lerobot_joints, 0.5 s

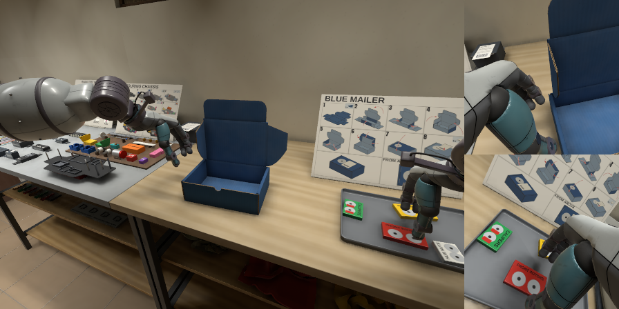R joints 98 77 -114 108 46 -38 58, 626 -471 922, 0 0 -100, 100 -5 0, 72, tips 21 12 153, 30 104 155, 6 105 155. L joints 54 55 -58 122 35 -65 82, 626 149 980, 5 -38 -92, -98 -19 3, 64, tips 21 -16 153, 30 -101 155, 6 -101 155. Torso joints 549. Base. Camera 116 -264 1279, 82 38 -43, 40 -92 -4
{"right_j1.pos": 97.9, "right_j2.pos": 77.4, "right_j3.pos": -113.5, "right_j4.pos": 107.7, "right_j5.pos": 46.2, "right_j6.pos": -38.3, "right_j7.pos": 58.0, "right_grip.pos": 61, "right_thumb_x.pos": 21.4, "right_thumb_y.pos": 11.7, "right_thumb_z.pos": 153.1, "right_index_x.pos": 29.8, "right_index_y.pos": 104.0, "right_index_z.pos": 154.7, "right_middle_x.pos": 5.9, "right_middle_y.pos": 104.9, "right_middle_z.pos": 154.6, "left_j1.pos": 53.7, "left_j2.pos": 55.2, "left_j3.pos": -57.7, "left_j4.pos": 122.0, "left_j5.pos": 35.4, "left_j6.pos": -65.0, "left_j7.pos": 82.0, "left_grip.pos": 54, "left_thumb_x.pos": 21.4, "left_thumb_y.pos": -15.9, "left_thumb_z.pos": 153.4, "left_index_x.pos": 29.5, "left_index_y.pos": -100.6, "left_index_z.pos": 154.9, "left_middle_x.pos": 6.0, "left_middle_y.pos": -100.7, "left_middle_z.pos": 154.7, "t1.pos": 549.0, "forward.pos": 0.0, "left.pos": 0.0, "turn_left.pos": 0.0}

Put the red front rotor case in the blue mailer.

{"right_j1.pos": 93.0, "right_j2.pos": 74.2, "right_j3.pos": -113.7, "right_j4.pos": 104.5, "right_j5.pos": 39.7, "right_j6.pos": -35.1, "right_j7.pos": 64.5, "right_grip.pos": 61, "right_thumb_x.pos": 21.5, "right_thumb_y.pos": 11.3, "right_thumb_z.pos": 153.1, "right_index_x.pos": 29.8, "right_index_y.pos": 104.4, "right_index_z.pos": 154.7, "right_middle_x.pos": 5.9, "right_middle_y.pos": 104.6, "right_middle_z.pos": 154.6, "left_j1.pos": 53.8, "left_j2.pos": 55.2, "left_j3.pos": -57.6, "left_j4.pos": 121.9, "left_j5.pos": 35.5, "left_j6.pos": -65.0, "left_j7.pos": 82.0, "left_grip.pos": 54, "left_thumb_x.pos": 21.3, "left_thumb_y.pos": -16.4, "left_thumb_z.pos": 153.4, "left_index_x.pos": 29.5, "left_index_y.pos": -101.4, "left_index_z.pos": 154.9, "left_middle_x.pos": 6.0, "left_middle_y.pos": -100.5, "left_middle_z.pos": 154.6, "t1.pos": 548.6, "forward.pos": -0.1, "left.pos": 0.1, "turn_left.pos": 0.0}
